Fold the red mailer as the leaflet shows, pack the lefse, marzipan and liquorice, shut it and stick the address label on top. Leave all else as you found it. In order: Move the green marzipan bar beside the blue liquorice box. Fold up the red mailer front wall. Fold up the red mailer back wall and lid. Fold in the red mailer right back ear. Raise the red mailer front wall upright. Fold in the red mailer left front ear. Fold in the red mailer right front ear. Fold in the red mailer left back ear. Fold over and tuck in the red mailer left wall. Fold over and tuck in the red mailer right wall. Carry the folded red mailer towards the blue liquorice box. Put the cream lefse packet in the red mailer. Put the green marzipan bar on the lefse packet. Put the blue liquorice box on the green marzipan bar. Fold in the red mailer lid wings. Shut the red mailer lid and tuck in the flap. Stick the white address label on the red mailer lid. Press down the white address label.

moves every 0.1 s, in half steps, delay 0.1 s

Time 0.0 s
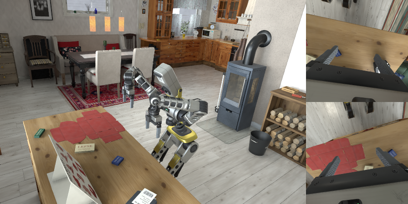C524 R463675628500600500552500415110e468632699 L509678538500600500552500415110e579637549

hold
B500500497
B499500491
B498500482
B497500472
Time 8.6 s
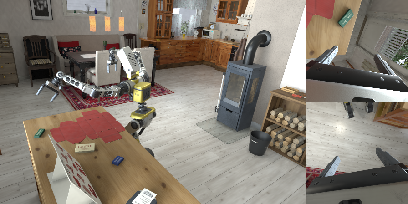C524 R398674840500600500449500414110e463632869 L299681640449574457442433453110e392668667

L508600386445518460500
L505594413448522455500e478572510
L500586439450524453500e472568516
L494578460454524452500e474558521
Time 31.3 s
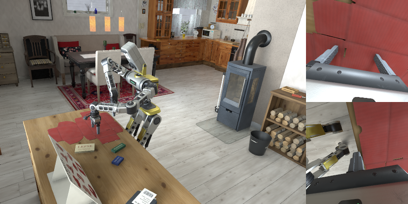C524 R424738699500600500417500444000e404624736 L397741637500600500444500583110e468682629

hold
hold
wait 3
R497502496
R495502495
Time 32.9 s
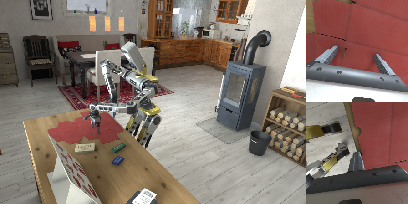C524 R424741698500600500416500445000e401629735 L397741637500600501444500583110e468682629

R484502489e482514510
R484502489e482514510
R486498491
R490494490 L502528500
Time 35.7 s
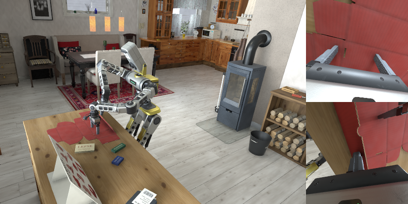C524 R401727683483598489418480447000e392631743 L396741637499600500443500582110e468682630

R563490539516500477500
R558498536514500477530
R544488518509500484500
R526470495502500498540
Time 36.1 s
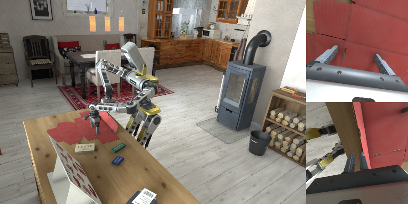C524 R414725691499600499416498446028e390631747 L396741637499600500443500582110e468682630

R499464462488500521526
R480474441477500537500e561448470
R479512453481500530500
R484548479491500516484
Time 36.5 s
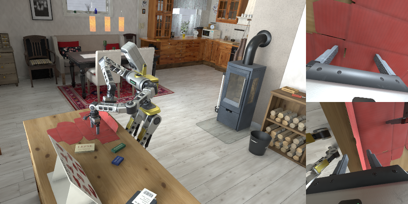C524 R414719683482598489418479447056e397624743 L396741637499600500443500582110e468682630

R486562491495500505500
R488556492498500500460e492534479
R491534494e488526490
R495512497e495510497
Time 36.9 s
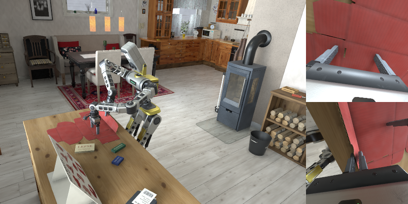C524 R411730681478596485419473447004e399628737 L396741637499600500443500582110e468682630

Re498506498
hold
hold
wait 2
L504498501
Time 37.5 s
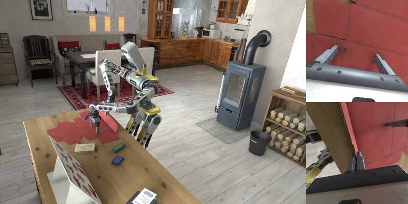C524 R410730681477596485420472447003e399629737 L396741637499600500443500582110e468682630

L506466499
R501508504502514498500 L508420490
R499506506502528498500 L512388479
R497504507505536493500 L526384466
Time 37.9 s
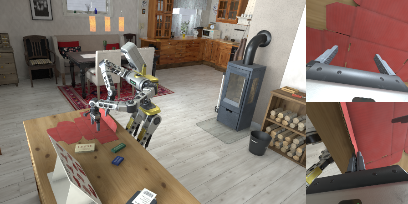C524 R410730681476596486417472452003e399629737 L398729636500600500444500583110e469678628

R494504503504538489500 L535394461500502500493
R494504499504542489500 L529434472502514510500
R491504496504544489500 L516476489504526520492
R487504488502546487500 L509498494504532522500
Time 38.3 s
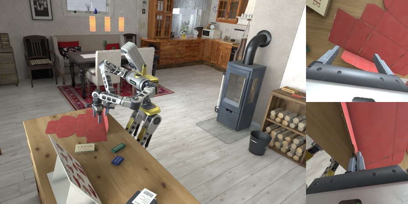C524 R409729681479598495405479478002e399630736 L404711629495600501450496587096e476669623

R485504485500548488500 L506500497505534524493
R482504479500552488500 L506500497505534524500
R479504476498554488500e483538495 L507496497505534524492
R472504471498554490500e481542498 L508496498505532524500
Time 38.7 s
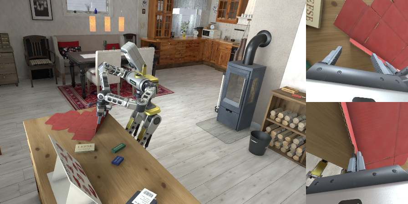C524 R405729677486599502402486513002e397635734 L405710628478597507475487596081e486671619

R467504468496556489500e489536494 L508496498505532524493
R464504464494558489500 L508498498505534524500
R462504463494560491500 L508496498505534526493
R458504461493560493500 L508496498505532526500
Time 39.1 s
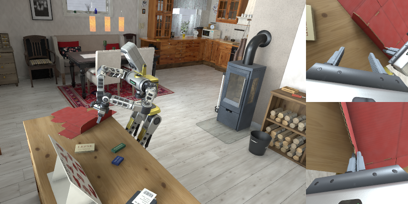C524 R398729669495600504415494553002e395642733 L407709628464592518502482598067e496674617

R454504462493560493500e493544493 L510496498503532524493
R450504463491560494500 L510496500503532524500
R448504463491560494500 L508494500505534524493
R450504465489560496500 L509496502505534524500
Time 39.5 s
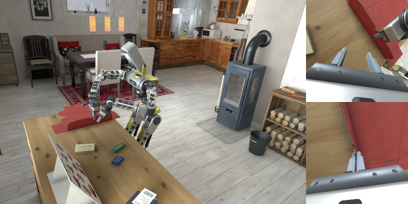C524 R388729661501600500446501584002e395651730 L409708628454583530529482594053e505676617

R451504471489560498500 L509496502505532524492
R452504475489560498500e502534491 L509496504505532524500
R455504476490560500500e501536496 L507496507505534526493
R458504482488558500500e498520498 L506498511503534526500
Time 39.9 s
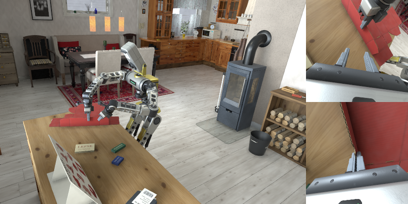C524 R378729655502600492488508599002e396658727 L411707629449573545554487583038e509679617

R460504485488558500500 L505498515503534524493
R466504490490556502500 L501502524505534524500
R475504495490554502500 L490504534504530522500
R480504500491552504500 L482512544503520514500
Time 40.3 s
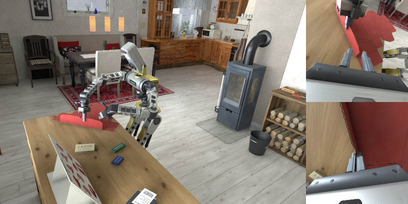C524 R370729653496599485529515594002e396661727 L412707633449562560575497566031e509683618

R484504501491550504500e485490515 L472516554502510508500
R491504504491546506500e484486513 L468520557
R497504505491544506500e488482513 L468522553
R503504507493542505500 L468540545
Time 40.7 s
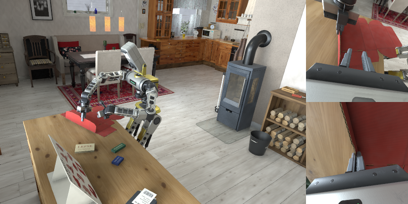C524 R367729653486597482560523577002e394658730 L406710645451559564579500561031e504687619

R508504509493540505500e492486510 L468560533
R510506508493536505500 L472574526500500500500
R512508508493530505500 L478580525
R509508506496520503500 L486576521
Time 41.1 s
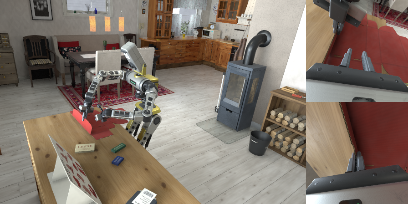C524 R369730655476595482577530557003e392654732 L400723652451559564579500561031e499692622

L491572516
L494556509
L496540503
L500528498
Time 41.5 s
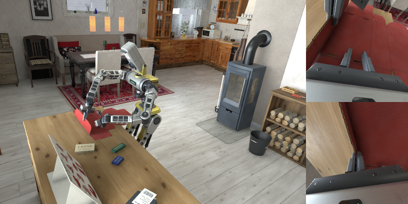C524 R370730655474595482579532552003e393652732 L398737655451559564579500561031e497699625

L500522500
L502516500
hold
hold
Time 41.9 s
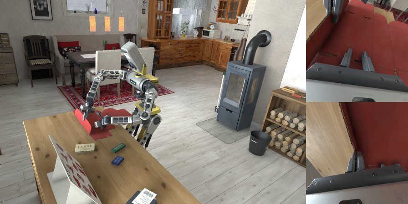C524 R370730655474595482579532552002e393652732 L397739655450558564579501561031e496700626

hold
R505506503 L506510501
R509506504 L509504502
R511506506 L511504504
R514506508502502498540 L509504504
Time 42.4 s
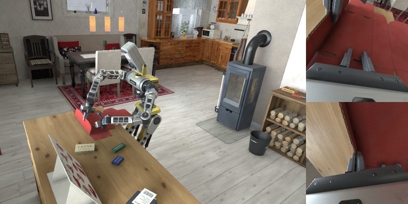C524 R370730655473595482579533552003e393652732 L398739656450558564579500561031e497700626

R511506506502500498540 L507510503
R507506503501500496540 L502516502
R500500500499500496540 L502518500
R500500500500500498540
